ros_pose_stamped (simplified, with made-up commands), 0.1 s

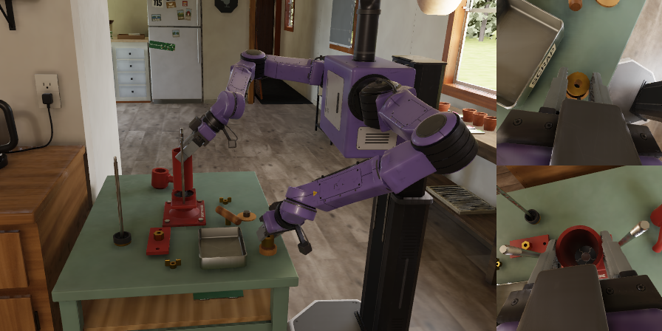R 583 9 202, 71 5 -71, 8 -100 0, 60. L 338 241 55, 28 -65 -71, -92 -39 0, 33. Base. Camera 453 1287 616, -5 -94 -33, -100 5 2
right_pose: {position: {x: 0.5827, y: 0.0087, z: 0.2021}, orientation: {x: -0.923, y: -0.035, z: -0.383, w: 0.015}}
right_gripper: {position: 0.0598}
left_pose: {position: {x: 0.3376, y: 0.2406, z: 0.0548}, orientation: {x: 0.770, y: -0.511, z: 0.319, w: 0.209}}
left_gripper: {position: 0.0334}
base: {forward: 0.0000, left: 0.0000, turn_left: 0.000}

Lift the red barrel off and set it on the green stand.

right_pose: {position: {x: 0.5815, y: 0.0086, z: 0.2044}, orientation: {x: -0.922, y: -0.035, z: -0.385, w: 0.016}}
right_gripper: {position: 0.0492}
left_pose: {position: {x: 0.3360, y: 0.2408, z: 0.0538}, orientation: {x: 0.769, y: -0.513, z: 0.319, w: 0.211}}
left_gripper: {position: 0.0003}
